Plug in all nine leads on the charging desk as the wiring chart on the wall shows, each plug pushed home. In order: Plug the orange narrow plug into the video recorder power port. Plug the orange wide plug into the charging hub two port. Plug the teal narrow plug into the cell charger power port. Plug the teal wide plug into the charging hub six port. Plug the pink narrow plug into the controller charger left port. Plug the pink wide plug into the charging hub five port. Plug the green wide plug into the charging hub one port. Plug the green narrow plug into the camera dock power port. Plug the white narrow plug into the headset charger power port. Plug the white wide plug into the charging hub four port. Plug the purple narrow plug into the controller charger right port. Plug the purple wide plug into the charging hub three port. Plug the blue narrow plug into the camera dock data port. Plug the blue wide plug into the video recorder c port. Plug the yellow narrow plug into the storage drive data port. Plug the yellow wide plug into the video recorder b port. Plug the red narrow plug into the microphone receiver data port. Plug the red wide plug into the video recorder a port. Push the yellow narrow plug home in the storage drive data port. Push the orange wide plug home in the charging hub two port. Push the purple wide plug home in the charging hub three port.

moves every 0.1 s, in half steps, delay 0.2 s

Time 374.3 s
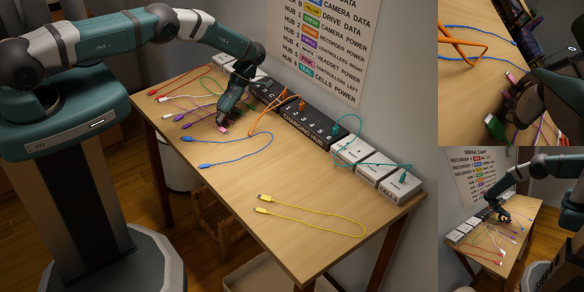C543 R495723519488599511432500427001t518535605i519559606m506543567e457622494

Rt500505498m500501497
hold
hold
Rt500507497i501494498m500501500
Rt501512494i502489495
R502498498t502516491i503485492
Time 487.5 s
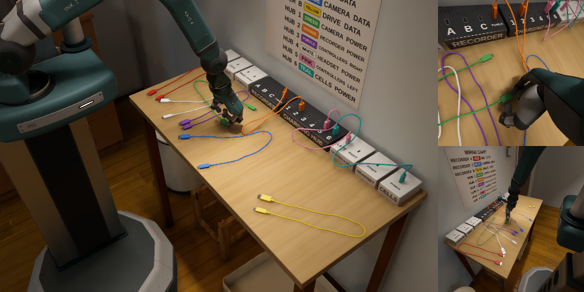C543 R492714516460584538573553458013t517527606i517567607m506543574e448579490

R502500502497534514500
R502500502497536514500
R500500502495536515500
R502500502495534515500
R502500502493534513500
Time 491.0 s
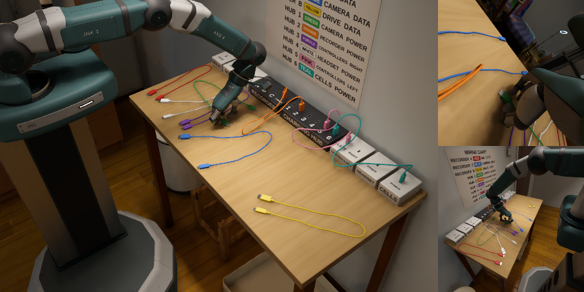C543 R493721517492599511419500442013t517527606i517567607m506543574e453617500

R500506500
Ri500500501
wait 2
Rt500505500i500496501
R500504500
Ri500496501
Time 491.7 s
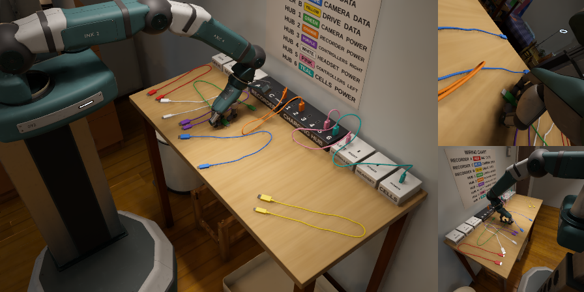C543 R493723517492599511419500442012t517528606i518566607m506543574e453618500

Ri500496501
Ri500496501
Rt500498500
Rt500499499i500499500
Rt500502498i500498499m500500498
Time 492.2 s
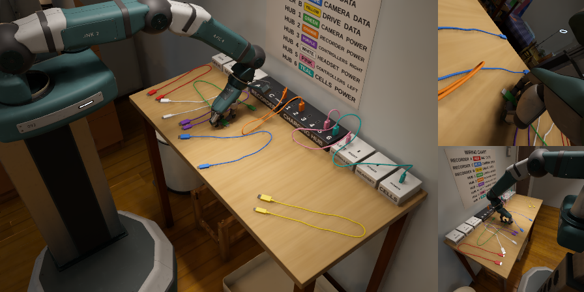C543 R492723517492599510419500442006t517531606i518562607m506543574e453618500

Rt501505498i501496498m500500497
Rm500500497
Rt501504499i501495499m500500497
Rm500500497
Rm500500497
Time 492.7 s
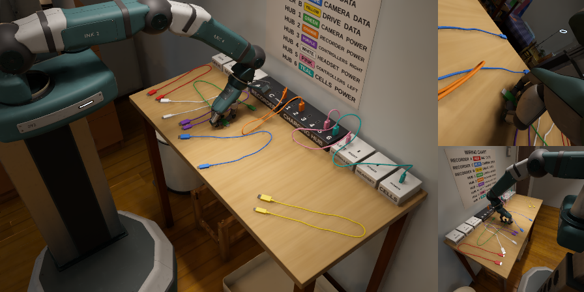C543 R492723517492599510419500442005t518532605i518561606m506543571e453618500

R502504500t500504498m500500497
Rm500500497
hold
Rm500500497
hold
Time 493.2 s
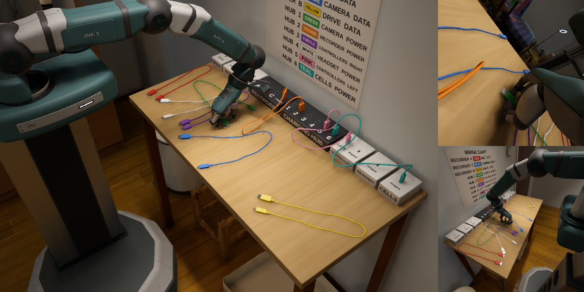C543 R492723517492599510419500442005t518533606i518561607m506543565e453618500

hold
Rt500507497i501492497m500501499
Rt500508497
R502498500i501491497m500501499
R502492500502498498500
R502488500511488496500t501508496
R498484498521478496500t501506497i501494497
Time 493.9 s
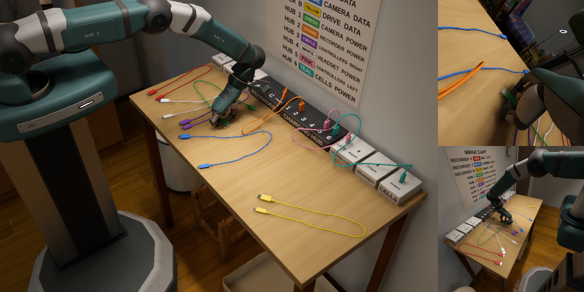C543 R493723517492599511419500442005t517533606i518561607m506545563e453617500

R499482496524474495500t501503498i501496498
R500484498524472493500t500503498
R500486498524472493500
R498486498522472494500
R498484498522470494500
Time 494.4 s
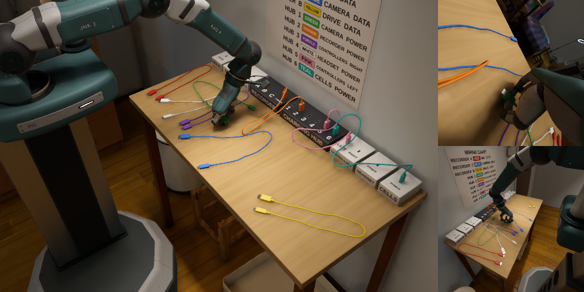C543 R493719518493596528433516427005t518532606i518560608m506545563e453602498

R500484500520470492500
R500484500520470492500
R500486498518470492500
R501486496519470490500
R501488496517468489500
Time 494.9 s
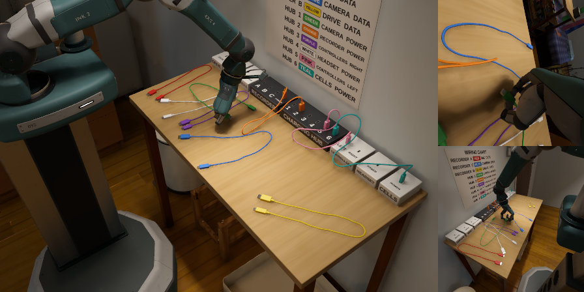C543 R493715518489589543457535417005t518533606i518561608m506545563e451592496

R501488496516468491500
R501488496514468491500
R503488497515468489500
R503490495513468488500
R504490493513468488500
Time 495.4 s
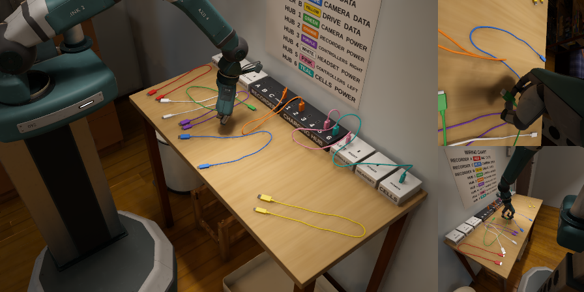C543 R493711517482583552486551415005t518533606i518561608m506545563e449584493

R504490493511466486500
R506490493511466486500
R506492493509468488500
R506492493507468487500
R506492491507466485500
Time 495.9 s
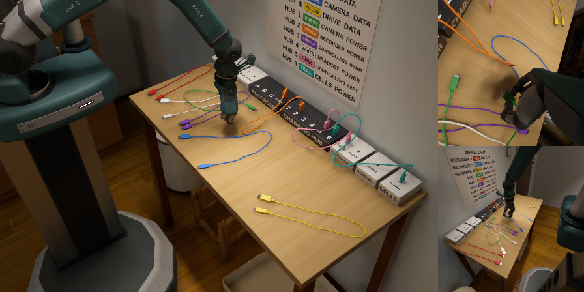C543 R494709516475580555518559422005t518533606i518561608m506545563e448578489

R506492491505466485500
R508492491505468485500t500503499
R508492491503468484500
R506494491503466484500
R508494491501466484500
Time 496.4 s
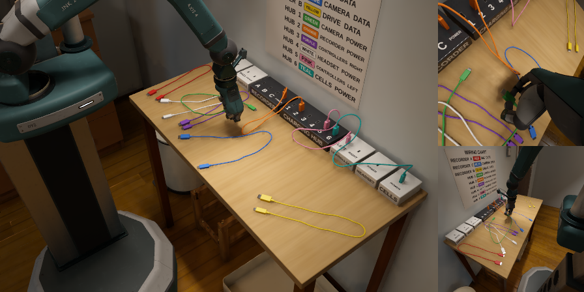C543 R496707513469581550548559436005t518532606i518560608m506545563e447575487

R508494490499468484500
R508494490499468484500
R508494490498466483500
R508494491498466483500
R508494491495468485500
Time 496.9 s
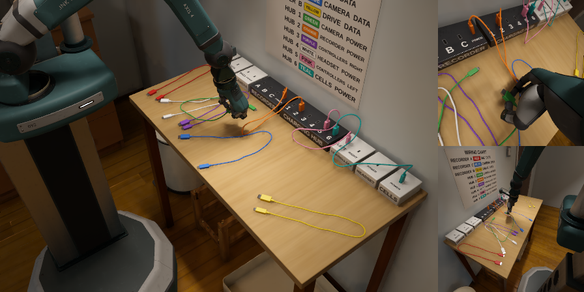C543 R498705510467585541574550455005t518532606i518560607m506545563e446572485

R508494490495468485500
R508496490494468482500
R508496490494468482500
R508494490494470482500
R508494491492470482500
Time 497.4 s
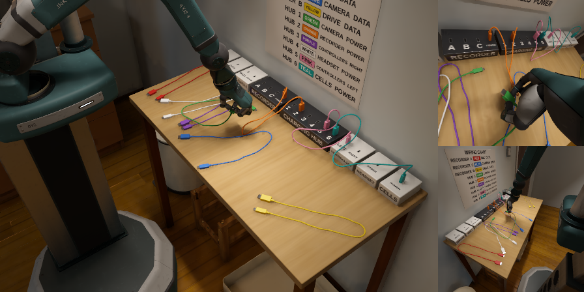C543 R500704507470592527591536479005t518532606i518560607m506545563e445570483

R508494491492468482500
R508494491490470481500
R508494491490470481500
R508494491487470483500
R506496489487470483500
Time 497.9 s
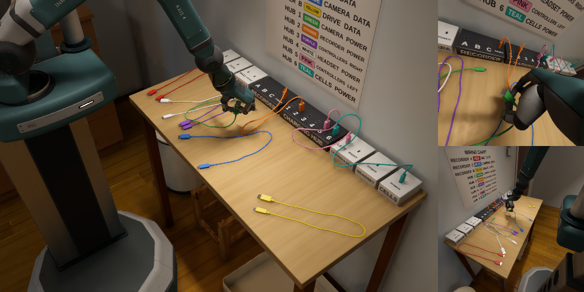C543 R503703504481597512598519504005t518532606i518560607m506545563e445569482

R508496490486472481500
R508494491486472481500
R506494491485472483500
R506496491485474483500
R505498495490484488500
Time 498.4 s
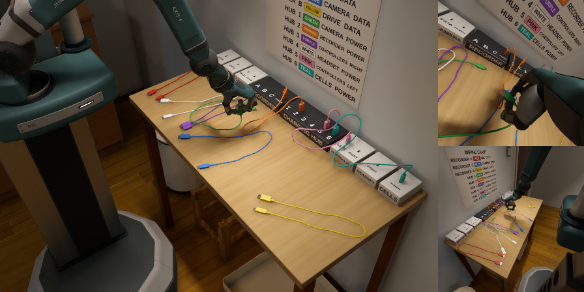C543 R506702501496600496595505530005t518532606i518560607m506545563e444568481

hold
hold
B499500500
B492500500
B477500500
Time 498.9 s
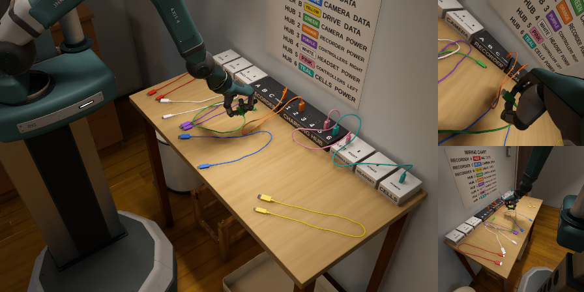C543 R507701500504599490592500539005t518532606i518560607m506545563e444568481

R498498502 B462500500
B451500501
B445500501
B444500501
B450500500
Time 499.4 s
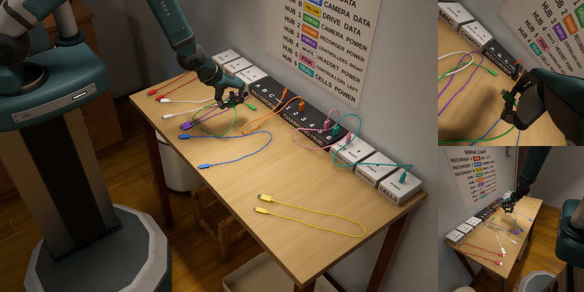C543 R497701515504599490592500539005t518532606i518560607m506545563e433568498

B460500500
B475500500
hold
hold
hold
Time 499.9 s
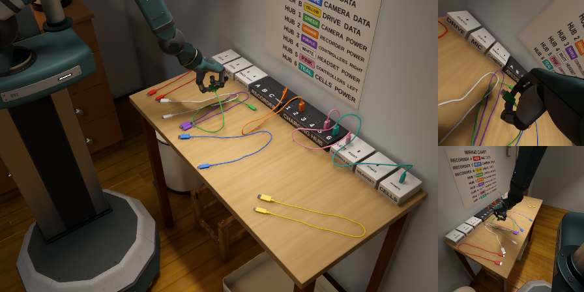C543 R486701532504599490592500539005t517532606i518560607m506545563e423568513

hold
hold
hold
R513504488500502500500
R526508477500506500500
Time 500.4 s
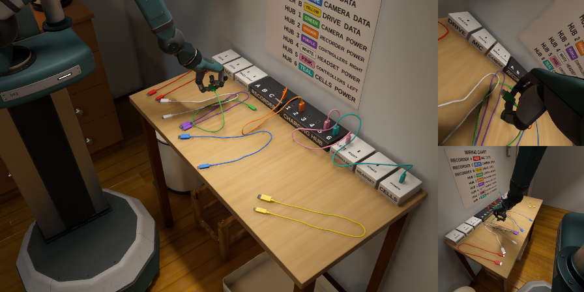C543 R486701532504599490592500539005t517532606i518560607m506545563e423568513

R543516464500510500500
R557522453500512500500
R565532445500514500500
R563544444500512500500t500504498i501495497
R546558459500508498500t500505498i501494497
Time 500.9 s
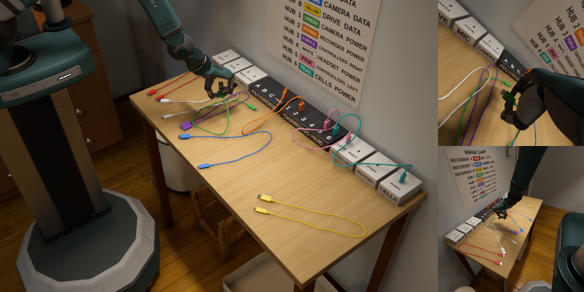C543 R496705524503599490595500532005t517532606i518560607m506545563e429576508

R526566477500504498500t500506497i501493496
R510558490500502498500t500507497
R503542495t500508496i501492495
R498528498t500507497i501492496
R498518500t500504498i501495497
